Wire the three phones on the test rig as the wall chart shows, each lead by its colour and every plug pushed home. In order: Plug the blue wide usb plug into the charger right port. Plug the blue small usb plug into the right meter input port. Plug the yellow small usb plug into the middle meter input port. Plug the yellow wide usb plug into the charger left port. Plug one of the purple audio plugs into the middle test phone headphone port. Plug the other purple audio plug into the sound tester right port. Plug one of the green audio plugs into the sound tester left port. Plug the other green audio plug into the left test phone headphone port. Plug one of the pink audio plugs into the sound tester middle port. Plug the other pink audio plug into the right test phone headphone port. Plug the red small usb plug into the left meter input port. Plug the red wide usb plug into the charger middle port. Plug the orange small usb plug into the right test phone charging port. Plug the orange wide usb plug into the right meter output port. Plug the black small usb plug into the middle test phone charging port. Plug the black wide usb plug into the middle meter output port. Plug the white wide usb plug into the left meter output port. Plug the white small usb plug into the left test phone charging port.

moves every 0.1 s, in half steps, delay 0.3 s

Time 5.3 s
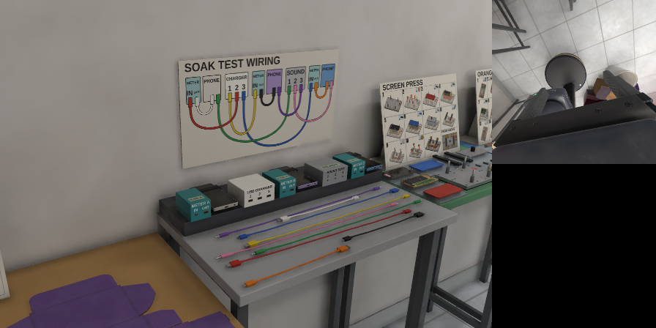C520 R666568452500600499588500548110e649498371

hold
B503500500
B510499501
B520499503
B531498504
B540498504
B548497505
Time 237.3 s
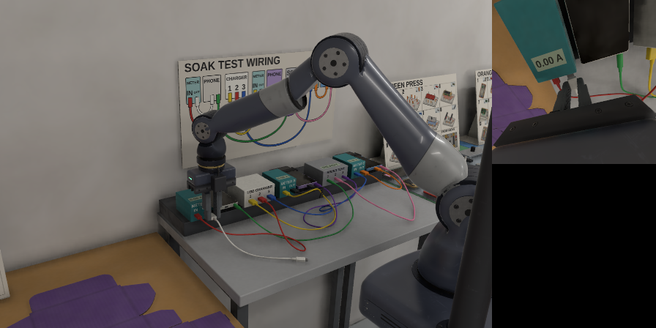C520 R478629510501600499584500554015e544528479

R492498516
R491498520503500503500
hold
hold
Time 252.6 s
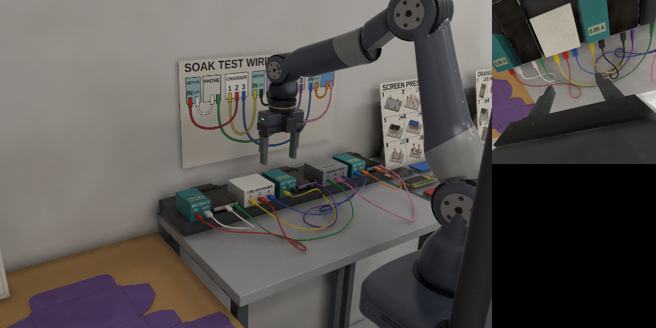C520 R522596529498600502584500554080e579505474

R557462513499500497500
R535476508
R517488506
R509494503
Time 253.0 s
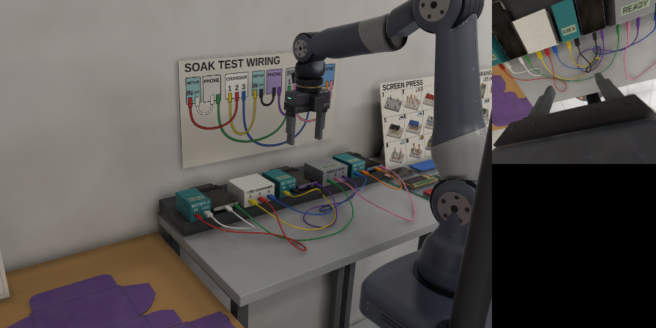C520 R538585533499600501584500554080e589501470

hold
hold
hold
hold
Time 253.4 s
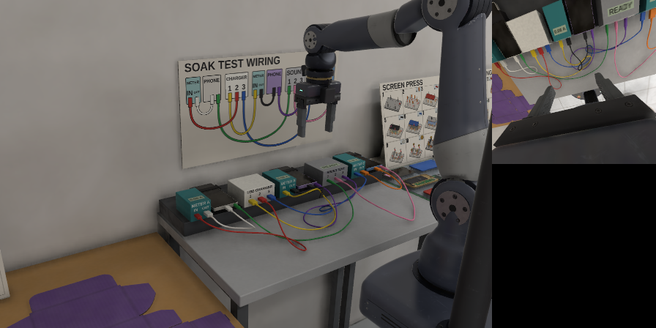C520 R544581534500600500584500554080e591501469

hold
R500500500
hold
hold
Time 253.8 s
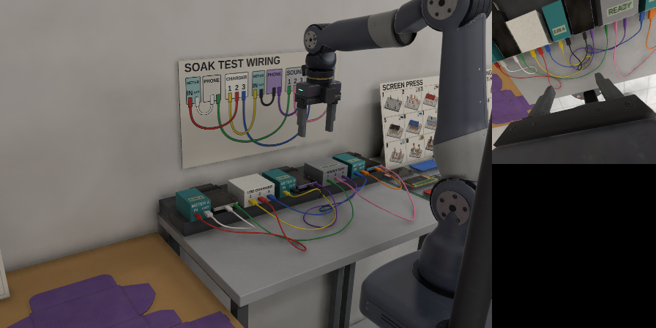C520 R544581534500600500584499554080e591501469

hold
hold
hold
hold
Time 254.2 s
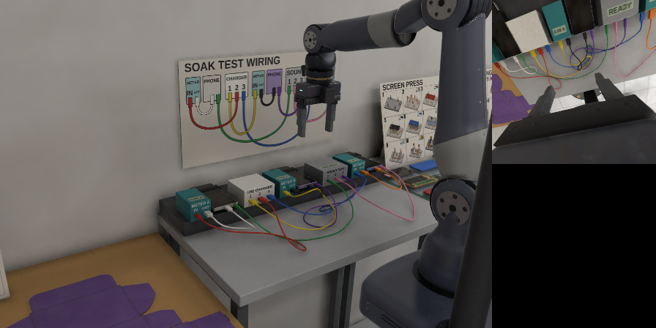C520 R543581534500600500584499554080e591501469

done
